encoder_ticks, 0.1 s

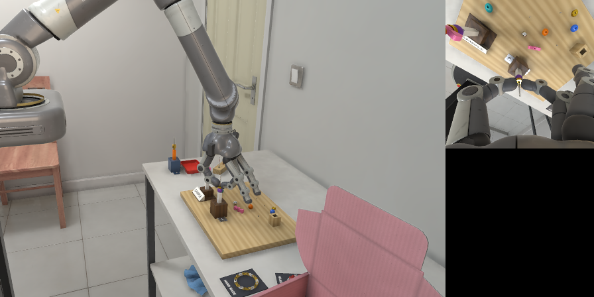R joints 3 46 -12 106 8 32 22, 575 -127 118, 2 -3 -100, 56 -83 3, 5, tips 0 -16 158, 30 108 169, 0 12 159, -30 108 169. Torso joints 852. Base. Camera 148 -997 602, 41 84 -35, 90 -42 5
2085,2572,1909,3259,2140,2412,2297,5,0,-16,158,30,108,169,0,12,159,-30,108,169,852,0,0,2048

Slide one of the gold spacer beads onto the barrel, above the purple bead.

2085,2572,1909,3260,2140,2412,2297,1,0,-14,157,30,108,169,0,11,159,-30,108,169,852,0,0,2048
